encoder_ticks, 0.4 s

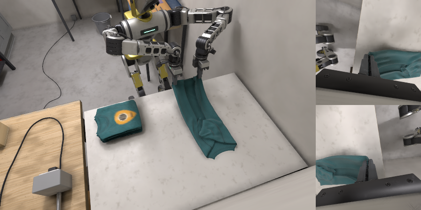R joints 115 9 -109 96 102 -74 1, 431 12 99, 19 -3 -98, -97 14 -19, 4. L joints 106 46 -100 110 92 -81 -35, 451 170 98, 19 -3 -98, 97 -14 19, 4. Torso joints 283. Base. Camera 1007 -344 856, -52 22 -83, 43 90 -3
3353,2154,810,3143,3208,1202,2061,4,3250,2573,907,3301,3090,1125,1655,4,283,0,0,2048

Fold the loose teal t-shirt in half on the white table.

3389,2172,839,3178,3232,1175,2077,0,3298,2577,917,3327,3128,1096,1674,0,282,0,0,2048
